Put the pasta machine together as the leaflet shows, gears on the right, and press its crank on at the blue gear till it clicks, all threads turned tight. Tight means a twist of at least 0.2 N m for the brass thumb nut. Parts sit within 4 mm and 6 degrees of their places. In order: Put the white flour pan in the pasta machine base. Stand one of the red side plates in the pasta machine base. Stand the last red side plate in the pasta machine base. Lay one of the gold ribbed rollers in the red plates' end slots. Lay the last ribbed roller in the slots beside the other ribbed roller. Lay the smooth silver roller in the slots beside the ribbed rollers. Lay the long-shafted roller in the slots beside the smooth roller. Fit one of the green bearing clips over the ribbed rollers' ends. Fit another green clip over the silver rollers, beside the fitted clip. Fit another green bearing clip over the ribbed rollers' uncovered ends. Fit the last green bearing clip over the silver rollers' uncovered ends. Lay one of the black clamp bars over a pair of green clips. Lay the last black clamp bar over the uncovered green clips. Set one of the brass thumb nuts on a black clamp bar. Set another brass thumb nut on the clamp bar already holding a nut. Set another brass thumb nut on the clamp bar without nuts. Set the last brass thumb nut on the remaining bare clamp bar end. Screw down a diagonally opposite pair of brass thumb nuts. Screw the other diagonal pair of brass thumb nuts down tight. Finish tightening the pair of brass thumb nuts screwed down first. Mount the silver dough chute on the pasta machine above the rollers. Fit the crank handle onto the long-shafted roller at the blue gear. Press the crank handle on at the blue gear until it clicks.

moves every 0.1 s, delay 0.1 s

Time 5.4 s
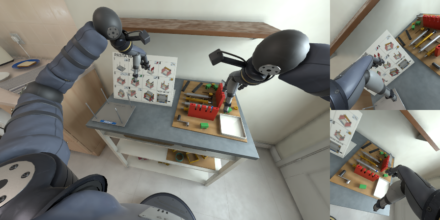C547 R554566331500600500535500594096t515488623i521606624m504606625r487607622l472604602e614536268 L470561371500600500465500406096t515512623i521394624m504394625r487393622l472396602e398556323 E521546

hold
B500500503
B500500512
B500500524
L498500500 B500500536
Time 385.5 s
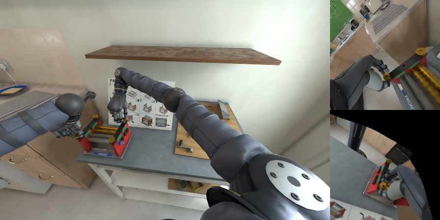C539 R442598359499600499480499402020t515528625i523564625m506562626r490540566l479539559e507557340 L397598333500600501598500480020t514472625i524437626m506437626r490460566l479461559e384554256 E467539

Rt500509499i500499500m500498499r500500499 Lt501489498i499503499m500505498r500500497l501500497
Rt501514497i500498499m500496498r500500497l500500498 Li499504498
R501500500501503500500 L500500500500503500500i499505498r500500497l501499497
R501500500501513500500t502511497i499497498r500500497l501500497 L500500500500513500500t501492498r500500497
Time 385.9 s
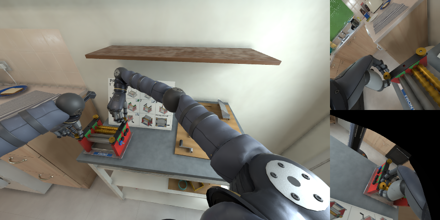C539 R442598359500600499480499402019t514529625i524563626m506562625r490540565l479539559e506556340 L397598333500600500598500480018t515470624i524436626m506437626r490460564l479461557e384554256 E467539

R501500500500525500500i499496498m500495498r500500497e533506513 L500500500500525500500r500500497l500500498e485496483
R500500500500539500500t502512497i499495499r500500497l501500498 L500500500500539500500t501491498r500500497l500500498
R500500500500550500500t502513497m499494498r500500497l500500498 L500500500500550500500
R501499500500555500500r500500497l500500498e559505510 L500500499500554500500t500490497r500499497l500499498e477503462
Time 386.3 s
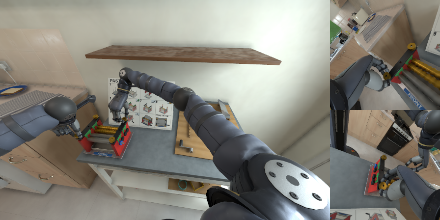C539 R442598360500600501447501415018t515529625i524563625m507562625r490540561l479539555e519559345 L397598333500600500584500446018t515471625i524437625m506438626r491460560l479460554e378553249 E467539

R501499499500554501500l500500498 L500500499500553499500t500489497i499505499m500505498
R500500499500550501500i499494498r500501498l500501498 L500500500500549499500t500488497i499506499m500506498e488500474
R500500499499546501500 L500500500501545499500i499507498r499499499l500499499
R500500499500544501500 L500500500501543499500
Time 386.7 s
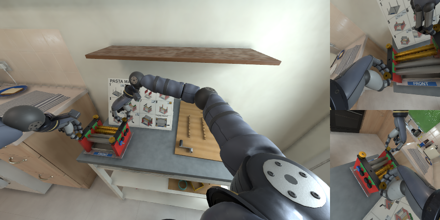C539 R443599360501600501403501477018t514530625i524563625m506562625r490540558l479540553e541559348 L397598333499600499522499403018t515470624i524436625m506438626r491459557l479459552e371554235 E467539

R500500499500543501500r499501499l500501499 L500500500500543499500m500506497r499499499
R500500499500542501500e498504500 L500500499500543499500
R499500499500543500500e489511500 L500500500501543500500
R499499499500545500500t503513496r500501499l500501499 L500500500501545500500r500498499
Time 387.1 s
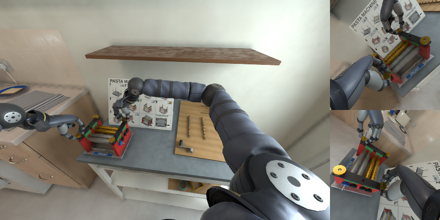C539 R443598360500600500408500540018t514530625i524563625m506562625r490541557l478541552e545557348 L397598333500600499459499409018t515470624i524437625m506438625r490458557l478458551e371557235 E467539

R499499499501549500500 L500500499500548500500
R499500499501552500500t503512497 L500500499500552500500t500489497i499506499m500505498
R499499500501545500500t501506499i500497499m500497499e464492497 L501500500500545500500t500495499i499503499m500503499r500501500
R499499500501531499500t499500500i500501500m500501500l500499501 L501499500500531500500t500501500i500500499m500501500
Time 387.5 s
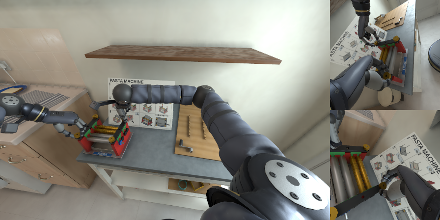C539 R443598359499600499465501594018t514530625i524563625m506562625r490542556l478542551e531557347 L397598333500600500406500466018t515470625i524437625m506438625r490457556l478458551e381559253 E467539

R499499500501512499500t500499500i500502500m500502500r500500501 L500499499500512500500t500501500i500498500m500498500
R500500500500495500500t501498500i500503500m500503500 L500500499500494501500t500502500i500497500m500497500
R500500500500476500500t501497500i500504500m500504500 L500501499500474501500t500503500i500496501m500496500
R500500499500458500500t501497500m500504500 L499500499500457501500i500497500m500497500e472502459
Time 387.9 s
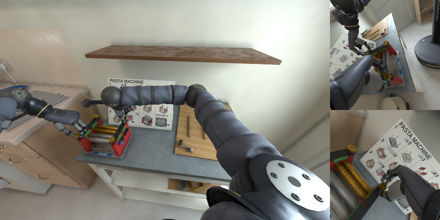C539 R443598360500600500478500598023t513527625i524565625m506564625r490542557l478541552e529556347 L397598333500600500402500479022t515473625i524435625m506436625r490458556l478458551e383559255 E467539

R500500499500450500500m500503500r500499501l501500501 L499499499500450500500m500497500r500500501
R501499499500450501500r500500503l500500503 L500499500501450500500r500501502l500500503
R501499501500452501500t501500499r500499504l500500503e524497500 L501500500501453500500r500501506l500501504
R501500501500455501500t501501499m501500500l501498505 L501500500501456500500r500501505l501502506
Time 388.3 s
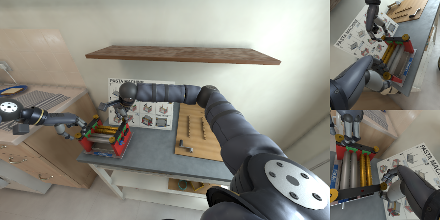C539 R442598359501600500422501563029t514524625i524568625m506568625r490541558l478541553e542558348 L397598333499600499438499422028t515475625i524432625m506432626r490458557l478458552e373559239 E467539

R500499501500458501500r500498504 L500500500501457500500l501502504
R499500500499458501500 L500500500500457500500r500500502l500500502
R499500500499457500500r500500502l500500502 L500500500500457500500r500500502l500500502
R500500501500455500500r500500502 L500500501501455500500r500500502
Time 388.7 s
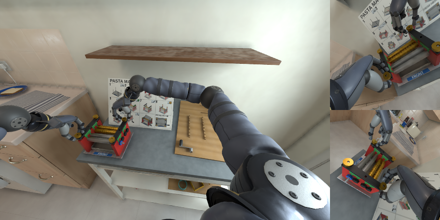C539 R442598359500600500400500502028t515525624i524568625m507568625r490539563l479539558e544559348 L397598333500600499498499400028t515475625i524432625m506432626r490459563l479460557e370555233 E467539

R500500501500451501500 L500500501500451500500r500500502
R500500500500447501500r500500502e453498496 L500500501500447500500r500500502l500501501
R500500500500445500500 L500499501500445500500
R500500500501448500500t500504500i500496500m500495500e441486487 L500499500499448500500t500493500i500504501m500505500
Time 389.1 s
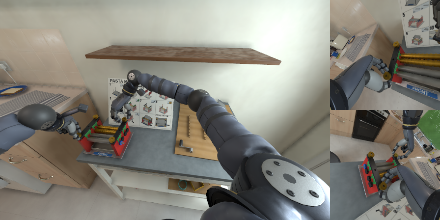C539 R443598360500600500431499428028t515525624i524568625m507568625r490540566l478539559e523560345 L397598333500600501572500431028t515475625i524432625m506432626r490459566l478461560e377553246 E467539

R499500499501459500500 L501500499499459501500i500504501
R500499500501472499500t500504500i500496500m500495500 L501500499499471501500t500493500i500506500m500506500
R501499500501485499500t500499500i500496500m500495500 L501500499499485500500t501499499i500508499m500506499
Ri500496500m500499500 L500500500i500507499m500503499
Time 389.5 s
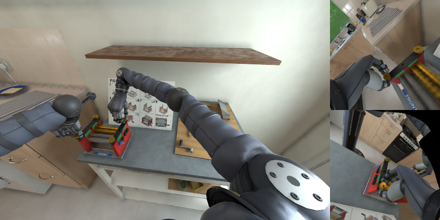C539 R442598359499600499476499403021t515528624i524564625m507563625r490540566l478539559e509557341 L397598333500600501597500476020t514472625i524436626m506437626r490459566l478461560e383553255 E467539

Rt500501500i499500500m500499499 Lt502492498i499503499
Rt500506499i499498499m500497498r500501499 Lt502485497i499503499m500503499r500500498l501499498
Rt500509498i499497499m500495498r500500497l501500497 Lt502483496i499504498m500503498r500500497
Ri500496499 Lt503485497i499506498m500505498r500500497l501499497
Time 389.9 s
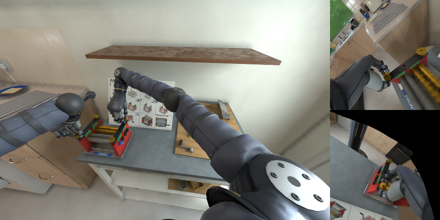C539 R443598359500600500480500402021t515528624i523564625m507562625r490540566l478539559e507556340 L397598333500600500598500479018t514471625i524438626m506438626r490459565l478461559e384554256 E467539

R500500500500509500500r500500497 L500500500500508500500t503487497r500500497
R500500500500520500500r500500497l500500498 L500500500500520500500t503486497r500500497l500500498
R501500500500533500500t501507499i499496499r500500497l500500498e543506515 L500500501500533500500i498507498r500500497l500500498e481496476
R501500501500545500500t502508498m499495498r500500497l500501498 L500500501500545500500t502486496r500500497l500500498
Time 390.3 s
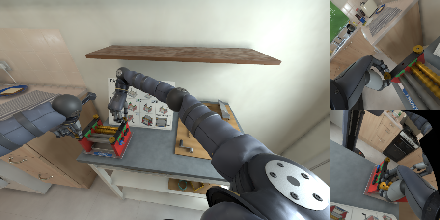C539 R443598360500600500466500406019t514529624i524563625m507562625r490540562l479539556e512558342 L397598333500600500594500466018t514470625i524438626m506438625r490459561l479460556e382554254 E467539

R501500500500552500500t503509498i499495498m499495498r500500497l501501498 L500500500500552499500t502485496l500499498
R501500500500554501500t503510497m499494498l500501498 L501500500500553499500r500499497l500499498e480503463
R501500500500551501500i499494498r500501498l500501498 L501500500501550500500
R501499500500547501500m500495498e533488502 L501500500501547500500l500499498e492501478
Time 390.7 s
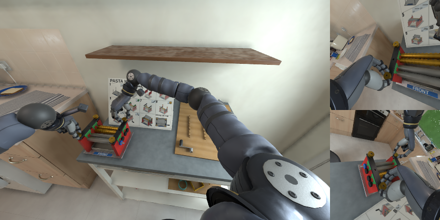C539 R443598360501600501412501453018t514529624i524563625m506561625r490540559l479541553e535560347 L397598333500600499547499412017t515470625i524437626m506438625r490459558l478459553e373553239 E467539

R500499499500545501500t503510498l500501499 L501500500500545499500t501486496r500499499
R500500499500544501500r499501499l500501499 L501500500500544499500
R500500499500543501500e503503500 L501500500501543499500e501507500
R500500499500544500500e492518499 L501500500501544500500
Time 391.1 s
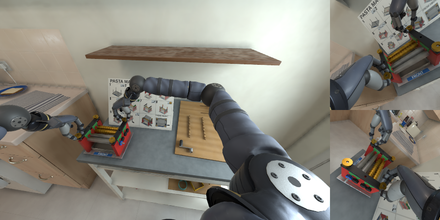C539 R443599360500600500402500519018t514529624i524563625m506561625r490541557l478542551e546555348 L397598333500600499481499402017t514470625i524437626m506438625r490458556l478458551e370555233 E467539

R500499499500546500500r500502499 L501500500500546500500e511515522
R500500499500548500500 L501500500500548500500
R499500499501551499500 L501500499500551500500
R499499499501545499500t502505499i499497499m500497499 L501500499500546500500t500493498i500504499m500502499
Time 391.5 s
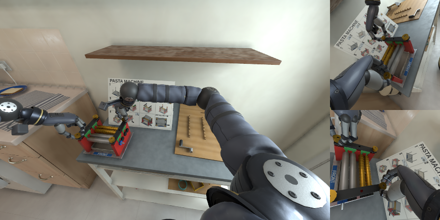C539 R443598360499600499436500577018t514530624i524563625m506561625r490543556l478542551e540559347 L397598333500600500424500435017t514470625i524437626m506438625r490458556l478458551e375559242 E467539

R500499499501532499500t500501500i500501500m500500501r500499500e473497497 L501500499500532500500t500501500i500501500m500501500
Rt500499500i500502500m500502500 Lt500501500i500498500m500499500
R499500499501496499500t500497500i500503500m500503500 L501500498499496501500t500502500i500497500m500497500
R499500499500477500500t501497500i500503500m500503499 L500500499499478501500t500503500i500496500m500495500
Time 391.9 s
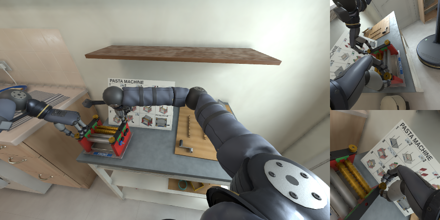C539 R443598359500600500478500598020t513528624i524564625m506562626r490542556l478542551e529559346 L397598333501600501403501478020t514473625i524437626m506438625r490458556l478458551e383559254 E467539

R500500500500460500500i500502500 L499500500500460500500t501504500i500495500m500494500r500501502l500501501
R501499500500452500500m500501500e534501502 L499500499500451500500t501502500i500497500m500496500r500501504l500500503e475501458
R501499499500451500500m500503500r500499502l500499501 L500499498500451500500t501500499l500501504
R500499500500453501500i500501500l500498504e523497500 L501499499501453500500r500501506
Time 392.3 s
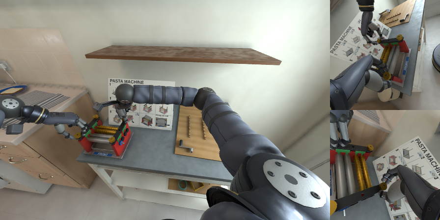C539 R443599359501600500433501574026t514526624i524567625m506565625r490542556l478542551e539560347 L397599333500600499426499433030t515476625i524431626m506432625r490459558l478459553e374561242 E467539

R500500501500455501500r500499506l501497504 L501500500501455500500l501503504
R500499502500457501500t501500500r500499504l501499505 L500500501501457500500t500499500r500500504l501502503
R500500501500457501500l500500503 L500500501500457500500r500500502l501501503
R500500500500456500500r500500502l500500503 L500499500500456500500
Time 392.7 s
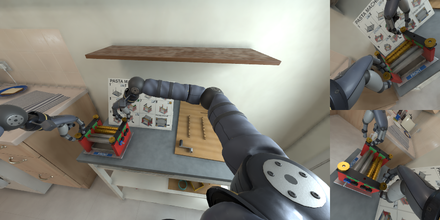C539 R443598360501600500401501516028t514525624i524568625m506568625r490540561l479539556e545560347 L397599333500600500484500401029t515475624i524431626m506431625r490460565l479461558e370556233 E467539

R500500500500454500500r500500502 L500499500500454500500
R500500500499451500500r500500502 L500500501500450500500
R500501500500448500500r500500502l501500501 L500500501500448500500i500501499
R499500500500446500500r500500502e444486491 L500500500500447501500
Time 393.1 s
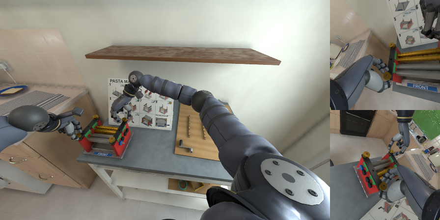C539 R443598360500600500414500449028t515525624i524568625m506568625r490540564l478539559e534563347 L397598333501600500551500414028t515474624i524431626m506431625r491460566l479461559e373554239 E467539

R499500500500450500500t500505500i500496500m500496500r500500502 L500500500499450501500t500495500i500506500m500505500
R500498500501460500500 L500500499499460500500i500504500e522497533
R501499500501473499500t500505500i500496500m500496500 L501500499499472500500t499500500i500505500m500505500
R500499500501487499500t500499500i500496500m500496500 L501499499499486501500t500501500i500506500m500505500
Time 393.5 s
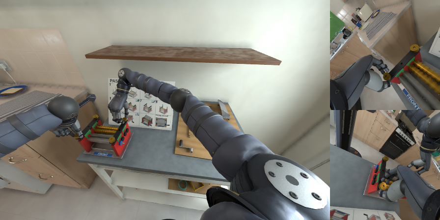C539 R443599359499600499473499404022t515528625i524565625m506565625r490540566l479539559e508557341 L397598333500600501596500473022t515472625i524436625m506436625r491460566l479461559e383553255 E467539

R500500500501496499500i500496500m500498500 Lm500503500
Rt499503499i500501500m501500500 Lt501496499i499501499m500502499
Rt500509498i499499499m500499499r500500499 Lt501491498i499502498m500503498r500500499l500499499
R501500500500505500500t500512497i499497499m500497498r500500497l500500497 L501501500499505499500t501487497i499505498m500505497r500500497l500500497
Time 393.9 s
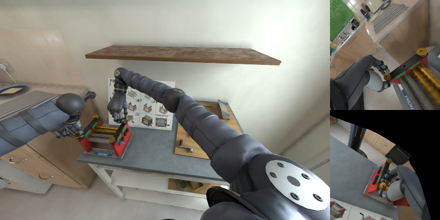C539 R443599359500600500480500402021t516527625i524563625m506563625r490540566l479539559e507557340 L397598333499600500598501480020t515473625i524439626m506437626r491460566l479461559e384553256 E467539

R500500500500515500500t501513497i499495499m499495498 L501500500500515499500i499506498m500506497l501500497
R500500500500528500500t501512497r500500497e537507513 L500500500500528500500r500500497l501500497
R500499500501542500500t502511497r500500497l501501498 L500500500500542500500r499500497
R500500499500551500500i499494498r500500497l501501498 L500500499500551500500t500489497l500500498
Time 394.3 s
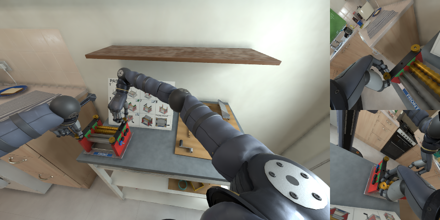C539 R443599360500600500451500413018t515530624i524564625m506563625r490540562l479539556e521560345 L397599333500600499587500451018t516471624i524439625m506437625r491460562l479461555e378553248 E467539

R500500499500554501500r500500497l500500498e557505509 L500500499500554499500r500500497l500500498e478502462
R500499499500553501500r500500497l500500498 L500500499500553499500
R500499499500548501500 L500500499501549499500r500499497l500499498e488499474
R500499500499545501500r500501498l500501498 L500500499501545499500
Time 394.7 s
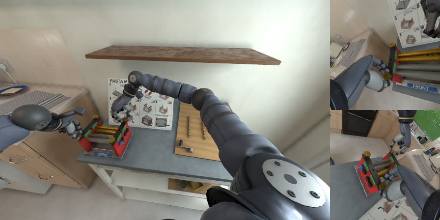C539 R443599360501600501406501465018t515530624i524563625m505563625r490540559l479540554e538561347 L397598333500600499535499407018t516470624i524438625m506437625r490460559l479461553e372554237 E467539

R500499500499543501500 L500500499501543499500
R499500499500542500500e504497500 L500500500500542499500
R499499499500543500500r499501499l500501499e495504500 L500500500500542499500t499490497r500499499l500499499
R499499500500544500500 L500500500500543499500
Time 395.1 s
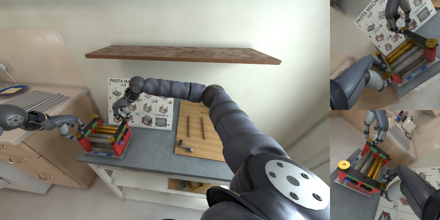C539 R443598360500600500407500536018t514530624i524563625m505563625r490541557l479541552e545558348 L397598333500600500464499407018t516470624i524438625m507437625r490459557l479460552e371557235 E467539

R499499500500545500500 L500500500500545500500
R499499500500549500500t504511498r500502499 L500500500500549500500r499498499l500499500
R499499500500552500500t503509498i499496499r500501499 L500500499500552500500t500491498i499505499m500505499r500499499
R500499500500543499500t501504499i500498499m500499499 L500499499501542500500t500496499i500502499m500502499
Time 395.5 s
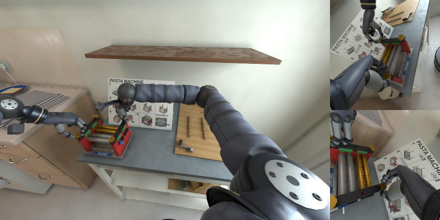C539 R443598359499600500444500583018t514530624i524563625m505563625r490542556l478542551e538558348 L397598333500600499417500444018t515471624i524438625m507437625r490458556l478459551e376560245 E467539

R500499500500528499500t500500499i500501500m500501500r500499501 L500499500500527500500t500501500i500499500m500499500r500501500l500501500
R499499500500509499500t500499500i500502500m500502500 L500500500500508500500t500502500i500498500m500498500r500501501
R499500500500491499500t500498500i500504500m500503500e506496501 L500500500500491501500t500503500i500497500m500497500
R500500500500471499500t501498500i500503500 L500500499499471501500i500497500m500497500
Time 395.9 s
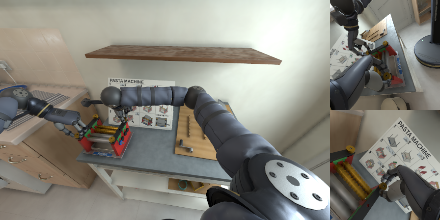C539 R442598359499600500482500598021t514528624i524564625m505564625r490542557l478542551e528558346 L397598333501600500402501482022t516473624i524437625m507436625r490458556l478459551e384559256 E467539

R501500500500455499500m500502500 L499500499499455501500i500497500m500497500r500500501l501500501
R501501500500450500500 L500500499500450500500i500497500r500501502l500500503e474500456
R501500500500451500500e530500501 L501500500501450500500l501501503
R501500500499453500500e521497500 L501500500501453500500r500501506l501502503
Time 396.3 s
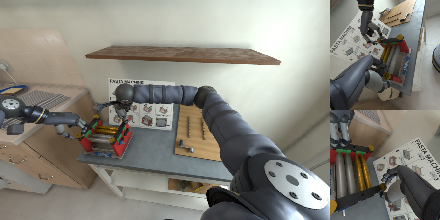C539 R442598360501600500426500567026t515526624i524567625m505567625r490541557l478542551e542558348 L397598333500600499433499426027t515475624i524433625m507432625r490459558l478459553e372559238 E467539

R501499500499456501500i500501500m500501500r500500502l500499501 L500499500501456500500l501502503
R500500501499457501500r500498503l500500503 L500499500501458500500l501501503e496490491
R500501501499457500500r500499506l500499504 L501501500501457500500r500500502l500500502
R500500500499457501500m501501500 L500500500500456500500r500500502l500500502
